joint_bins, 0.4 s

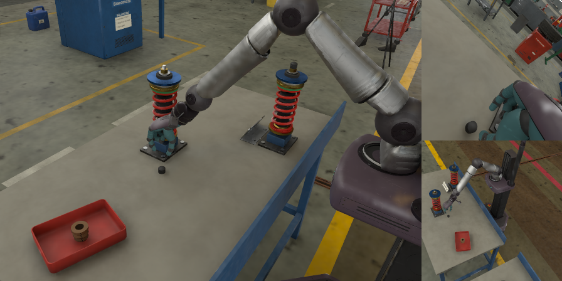R joints -11 55 -2 85 20 3 -19, 673 124 830, 0 0 -100, 99 17 0, 23, tips 14 21 124, 15 73 125, 7 44 74, -10 40 66, -21 39 60. Torso joints 694. Base. Camera 65 869 1502, 42 -72 -55, -84 -54 7

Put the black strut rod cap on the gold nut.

130 134 130 126 127 124 128 60 128 128 128 128 128 128 128 128 128 128 128 128 128 128 128 128 128 128 128
